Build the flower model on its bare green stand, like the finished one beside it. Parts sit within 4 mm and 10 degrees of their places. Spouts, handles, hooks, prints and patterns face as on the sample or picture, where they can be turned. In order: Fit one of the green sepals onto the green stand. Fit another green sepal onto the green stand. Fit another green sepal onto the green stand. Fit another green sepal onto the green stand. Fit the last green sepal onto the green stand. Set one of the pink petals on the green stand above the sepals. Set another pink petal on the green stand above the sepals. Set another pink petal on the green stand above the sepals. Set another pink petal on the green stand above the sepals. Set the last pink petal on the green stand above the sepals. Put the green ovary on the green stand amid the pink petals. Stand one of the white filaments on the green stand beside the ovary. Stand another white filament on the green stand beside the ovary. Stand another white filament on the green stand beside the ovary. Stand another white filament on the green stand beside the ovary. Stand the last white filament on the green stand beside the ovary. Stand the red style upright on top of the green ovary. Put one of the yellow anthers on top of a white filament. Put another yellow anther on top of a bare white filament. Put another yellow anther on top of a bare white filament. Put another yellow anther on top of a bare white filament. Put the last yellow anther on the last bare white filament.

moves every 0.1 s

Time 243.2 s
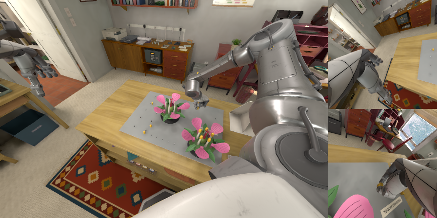C547 R563640388500600501593500538002t516536634i517561635m507548571r489545562e589528348 L402552332500600500541500409104t509510633i525388635m506387635r489387631e354535249 E475547

R469456496500497499500t503529488m500500497
R461462496500497499500t503529488m500501498r500501499
R455470495500497500500t503529488
R451476495500497500500t503529488
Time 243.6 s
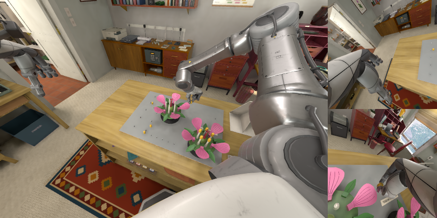C547 R546625386500600501591499542002t516536634i517561635m507549568r489546560e584519348 L402552332500600500541500409104t509510633i525388635m506387635r489387631e354535249 E475547

R449482494499496500500t503529488
R449486494499496500500t503529488
R453494495500497500500t503529488e459500510
R461503495500498500500t503529488
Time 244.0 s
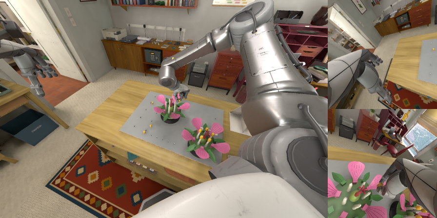C547 R525621385501600500589499546002t516536634i517561635m507549568r489546560e569518352 L402552332500600500541500409104t509510633i525388635m506387635r489387631e354535249 E475547

R476510496500498500500t503529488
R490514498t503529488
R498509499t503529488
R501503499t503529488
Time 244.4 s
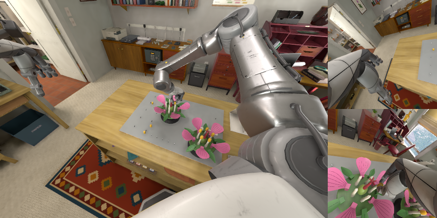C547 R521625384501600500588499548002t516536634i517561635m507549568r489546560e562521354 L402552332500600500541500409104t509510633i525388635m506387635r489387631e354535248 E475547

Rt503529488
Rt503529488
R501499499t503529488
R502500501t503529488
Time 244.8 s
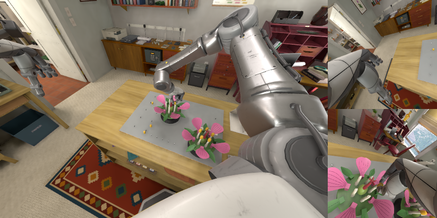C547 R521625384501600500588499548002t516536634i517561635m507549568r489546560e562521355 L402552332500600500541500409104t509510633i525388635m506387635r489387631e354535249 E475547

R504501502t503529488
R503501501t503529488
R502502499t503529488
R501503498t503529488
